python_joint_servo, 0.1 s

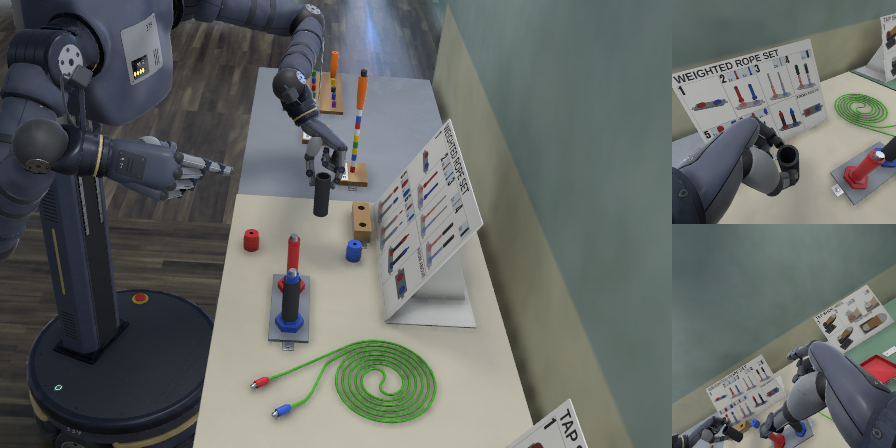R joints 10 49 40 113 -85 81 -131, 456 -378 452, 25 89 -39, 97 -25 5, 71, tips 15 -12 123, 15 105 124, 6 43 74, -10 41 66, -22 39 60. L joints 68 44 -88 121 28 -65 111, 514 59 182, 11 -47 -88, -97 -23 0, 16, tips 15 -25 124, 15 -67 125, 6 -45 63, -10 -42 56, -22 -42 51. Torso joints 723. Base. Camera 930 -1209 1024, -23 78 -58, 93 34 9
right.servo_j([0.178, 0.858, 0.700, 1.968, -1.475, 1.408, -2.283])
right.gripper.move(0.071)
right.move_thumb(0.015, -0.012, 0.123)
right.move_index(0.015, 0.105, 0.124)
right.move_middle(0.006, 0.043, 0.074)
right.move_ring(-0.010, 0.041, 0.066)
right.move_little(-0.022, 0.039, 0.060)
left.servo_j([1.192, 0.761, -1.541, 2.112, 0.489, -1.142, 1.942])
left.gripper.move(0.016)
left.move_thumb(0.015, -0.025, 0.124)
left.move_index(0.015, -0.067, 0.125)
left.move_middle(0.006, -0.045, 0.063)
left.move_ring(-0.010, -0.042, 0.056)
left.move_little(-0.022, -0.042, 0.051)
torso.move(0.723)
base.move(0.000, 0.000, 0.000)

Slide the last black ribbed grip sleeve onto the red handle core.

right.servo_j([0.175, 0.855, 0.702, 1.969, -1.476, 1.408, -2.287])
right.move_little(-0.021, 0.039, 0.060)
left.servo_j([1.239, 0.624, -1.530, 2.070, 0.542, -1.203, 1.942])
left.gripper.move(0.001)
left.move_thumb(0.016, -0.039, 0.121)
left.move_index(0.017, -0.053, 0.121)
left.move_ring(-0.010, -0.043, 0.055)
left.move_little(-0.021, -0.041, 0.052)
torso.move(0.725)
